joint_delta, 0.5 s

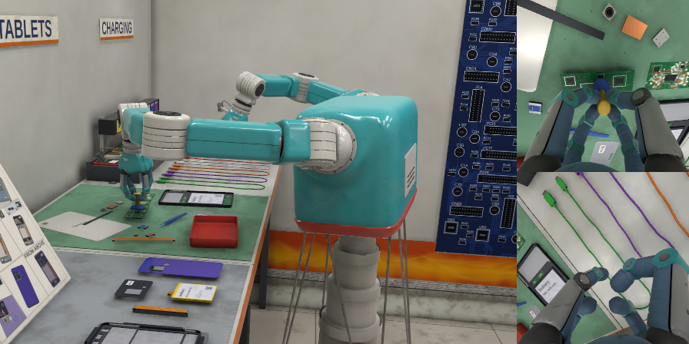R joints 88 58 -64 118 81 -84 -121, 469 -150 914, 33 12 -94, -88 -33 -35, 6, tips 0 0 123, 19 0 91, 0 19 91, -19 0 91. L joints 85 58 -72 89 -84 82 26, 535 231 851, 4 -12 -99, 92 -39 8, 11, tips 0 13 121, 12 0 121, 0 -11 121, -13 0 122. Torso joints 321. Base. Camera -283 1464 1303, 35 -90 -25, -93 -38 4

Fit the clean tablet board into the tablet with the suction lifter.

R501501501500502499500501i500500501m500501500r500500501 L511500478498507488498489t499469473i460502459m499538462r541501452 T499
